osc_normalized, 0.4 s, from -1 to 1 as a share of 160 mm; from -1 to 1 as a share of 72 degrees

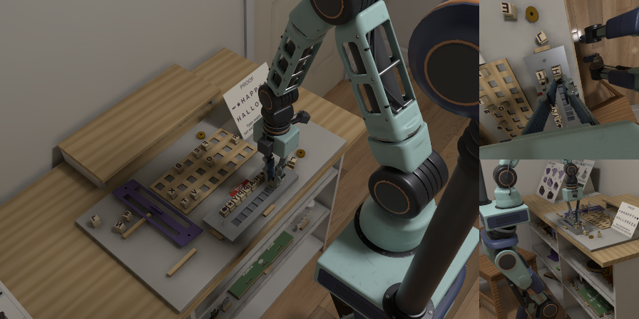R 363 -47 73, 0 0 -100, -100 0 0, 15. Base. Camera -126 626 1095, 44 -49 -76, -76 -65 -2

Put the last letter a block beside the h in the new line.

[-0.002, 0.001, -0.071, 0.000, 0.000, 0.000, 0.88, 0.000, 0.000, 0.000]
